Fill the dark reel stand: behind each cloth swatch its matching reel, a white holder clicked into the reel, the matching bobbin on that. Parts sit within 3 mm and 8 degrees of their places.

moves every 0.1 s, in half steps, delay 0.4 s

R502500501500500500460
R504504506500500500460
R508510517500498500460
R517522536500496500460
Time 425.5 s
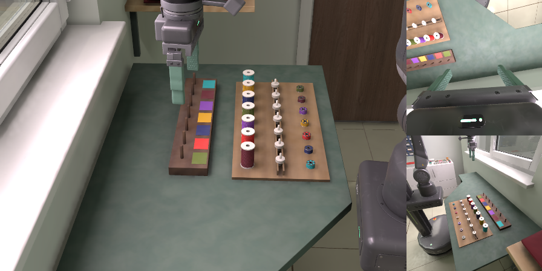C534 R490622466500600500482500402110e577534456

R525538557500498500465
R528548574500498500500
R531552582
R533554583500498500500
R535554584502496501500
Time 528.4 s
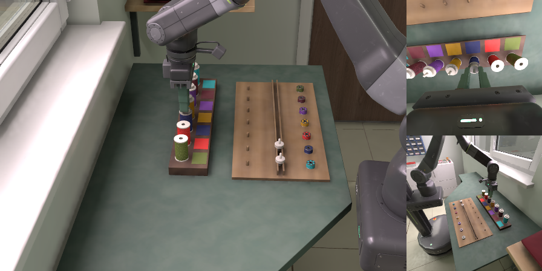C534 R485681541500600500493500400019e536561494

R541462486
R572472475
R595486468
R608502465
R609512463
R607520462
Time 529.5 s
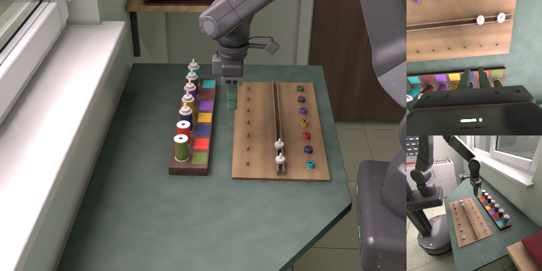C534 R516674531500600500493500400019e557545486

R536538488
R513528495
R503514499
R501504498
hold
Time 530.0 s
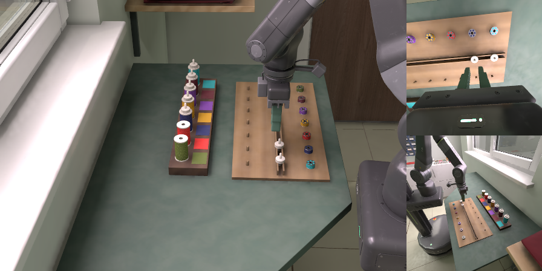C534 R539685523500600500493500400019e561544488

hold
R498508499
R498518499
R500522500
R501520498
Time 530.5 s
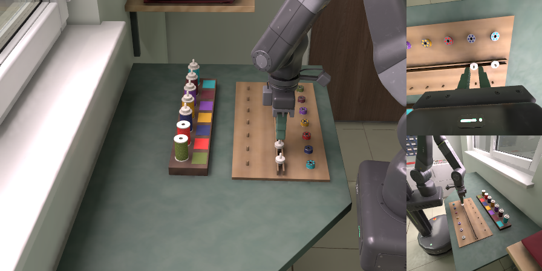C534 R541689523500600500493500400019e558546490

R501516498
R501508498
hold
hold
R500500500502500501481
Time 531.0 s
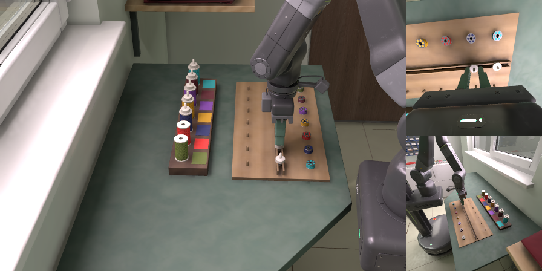C534 R541694523500600500493500400019e555548492

hold
R501500498500500500500
hold
hold
hold
hold
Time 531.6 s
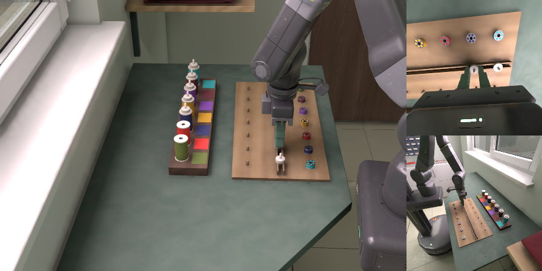C534 R541695523500600500493500400019e553549493

hold
R501486498
R501470498
R496448498
R487434501
R464428502
R442434502
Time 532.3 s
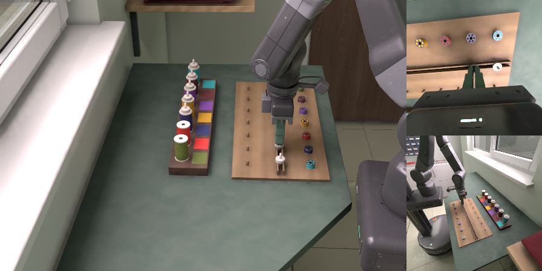C534 R541693523500600500493500400004e554549493

R421446504
R408458505
R402470504
R399480505
R399488505
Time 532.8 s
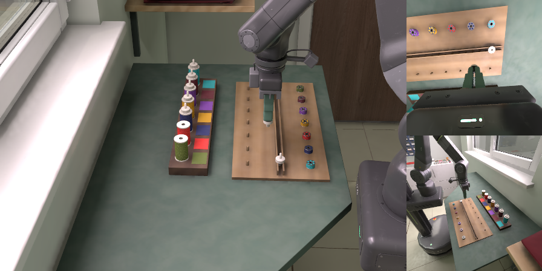C534 R531676523500600500493500400004e564541483

R399492505
R401498506
R408504505
R426510504
R446514502
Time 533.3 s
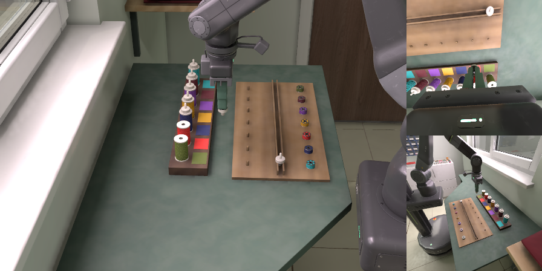C534 R507670525501600500493500400004e555545482

R473518501
R492518499
hold
R501502498
hold
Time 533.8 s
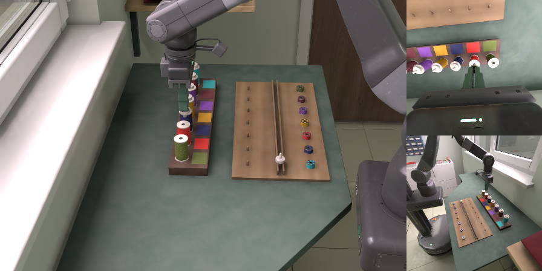C534 R484672526501600500493500400004e542553484

hold
R502504501
R502510501
R503514499
R503516499
R501518498
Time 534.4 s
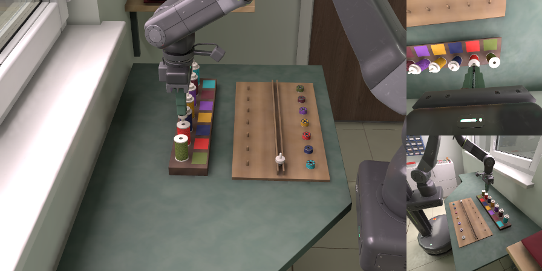C534 R484675526500600500493500400004e540555485

R501518498
R501522498
R500524500
R500530500
R500530500
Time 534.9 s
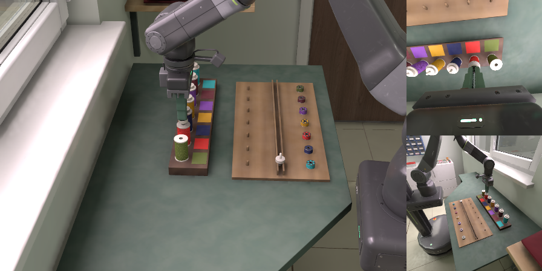C534 R484678526500600500493500400004e538556485

hold
hold
R503524499
hold
R503522499
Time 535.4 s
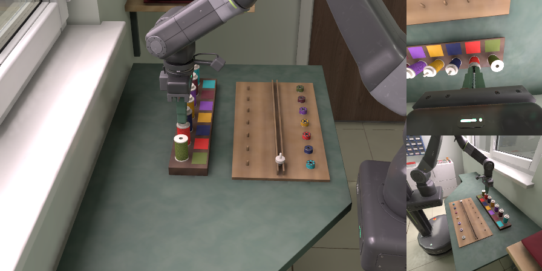C534 R484680527500600500493500400004e536558486

R501508498
R501496498
R503490499
R503486499
hold
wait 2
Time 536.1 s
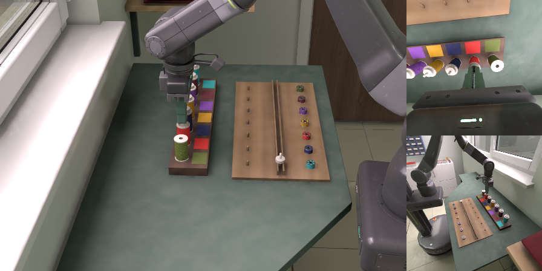C534 R484680527500600500493500400004e537558486

R501504498
R501508498500500500515
R503508499
hold
hold
hold
